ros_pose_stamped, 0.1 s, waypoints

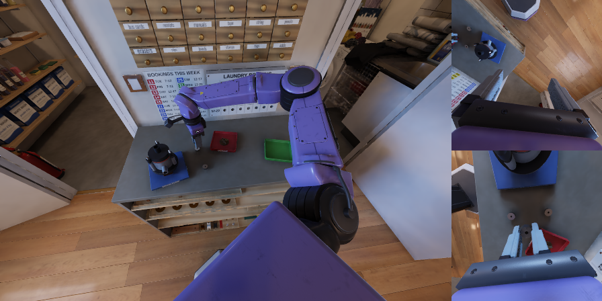R 538 -244 137, 0 0 -100, 98 -20 0, 23. L 540 171 484, 0 0 -100, 0 100 0, 94. Base. Head -40 50. Camera 109 -50 629, 49 -41 -77, -64 -77 0
right_pose: {position: {x: 0.5376, y: -0.2438, z: 0.1372}, orientation: {x: 0.774, y: 0.633, z: 0.001, w: 0.002}}
right_gripper: {position: 0.0233}
left_pose: {position: {x: 0.5396, y: 0.1706, z: 0.4838}, orientation: {x: 0.000, y: -1.000, z: 0.000, w: 0.000}}
left_gripper: {position: 0.0940}
base: {forward: 0.0000, left: 0.0000, turn_left: 0.000}
head: {pan: -0.697, tilt: 0.880}

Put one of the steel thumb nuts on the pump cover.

right_pose: {position: {x: 0.5431, y: -0.2078, z: 0.1780}, orientation: {x: 0.548, y: 0.836, z: -0.003, w: 0.002}}
right_gripper: {position: 0.0003}
left_pose: {position: {x: 0.5404, y: 0.1708, z: 0.4836}, orientation: {x: 0.000, y: -1.000, z: 0.000, w: 0.000}}
base: {forward: -0.0002, left: 0.0000, turn_left: 0.000}
head: {pan: -0.695, tilt: 0.880}
